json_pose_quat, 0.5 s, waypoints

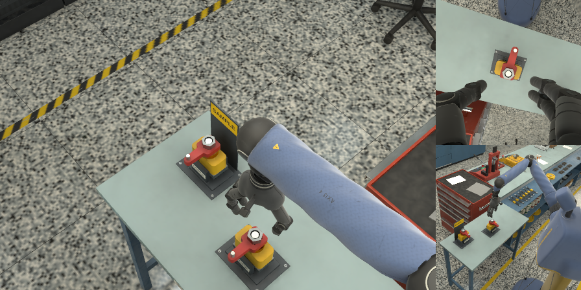R 663 -263 260, 1 1 -100, 22 97 1, 86, tips 0 -55 177, 15 53 178, -15 53 179. Camera 50 -434 1496, 51 23 -83, 40 -91 0
{"arm": {"position": [0.663, -0.263, 0.260], "rotation": [0.002, 0.113, 0.994, 0.006], "gripper": 0.086, "thumb": [0.000, -0.055, 0.177], "index": [0.015, 0.053, 0.178], "middle": [-0.015, 0.053, 0.179]}}

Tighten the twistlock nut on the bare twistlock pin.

{"arm": {"position": [0.664, -0.263, 0.286], "rotation": [-0.002, 0.113, 0.994, 0.001], "gripper": 0.091, "thumb": [0.000, -0.058, 0.177], "index": [0.015, 0.056, 0.178], "middle": [-0.015, 0.056, 0.178]}}
